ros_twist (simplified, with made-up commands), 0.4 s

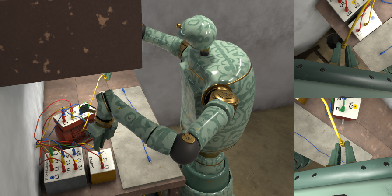R 504 -183 295, 28 10 -95, 80 -57 18, 12. L 547 276 265, 24 -8 -97, -71 -69 -12, 12. Base. Camera 474 1096 1020, -11 -82 -56, -99 13 0

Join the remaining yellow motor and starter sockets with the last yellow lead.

right_twist: {linear: {x: 0.164, y: 0.083, z: 0.086}, angular: {x: 0.58, y: -0.23, z: -0.31}}
right_gripper: {position: 0.000}
left_twist: {linear: {x: 0.194, y: -0.047, z: 0.012}, angular: {x: -0.50, y: -0.36, z: 0.23}}
left_gripper: {position: 0.000}
cmd_vel: {linear: {x: 0.000, y: 0.000}, angular: {z: 0.000}}
